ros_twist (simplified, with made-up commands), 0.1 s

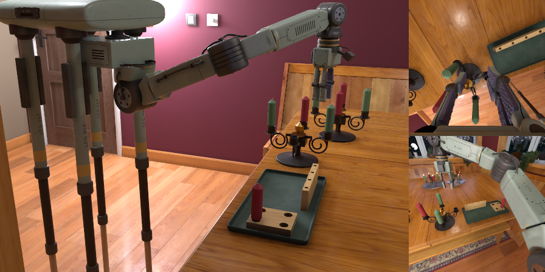R 743 311 1043, 1 0 -100, -19 -98 0, 44. Base. Camera 1164 -1002 1324, -53 79 -30, 83 56 0

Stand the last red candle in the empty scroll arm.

twist: {linear: {x: -0.001, y: -0.230, z: -0.041}, angular: {x: -0.01, y: 0.00, z: 0.04}}
gripper: {position: 0.044}
cmd_vel: {linear: {x: 0.000, y: 0.000}, angular: {z: 0.00}}
